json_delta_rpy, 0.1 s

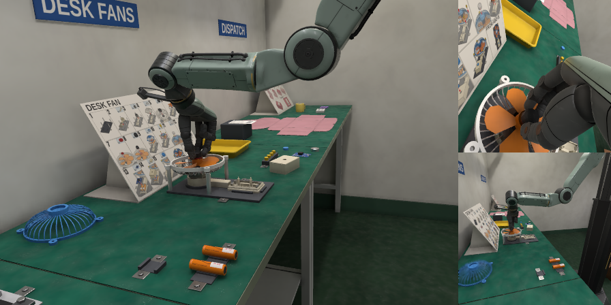R 651 -121 908, 2 0 -100, -16 -99 -1, 19, tips 20 35 149, 31 73 150, 8 73 150, -14 52 67. Base. Camera 180 750 1156, 38 -89 -25, -92 -38 -6

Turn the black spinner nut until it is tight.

{"arm": {"position": {"x": -0.2, "y": 0.3, "z": 0.0}, "rotation": {"roll": -0.1, "pitch": 0.0, "yaw": -6.4}, "grip": 0.04}}
